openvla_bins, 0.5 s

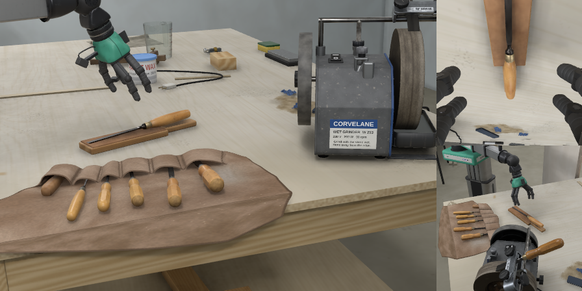R -220 -144 1583, 34 78 53, -61 -24 75, 98, tips 18 -57 147, 18 57 147, -18 56 147, -18 -57 147. Camera 506, -3 -95 -32

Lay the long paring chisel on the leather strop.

119 130 121 129 129 126 202 128 128 128 128 128 128 128 128 128 128 128 128
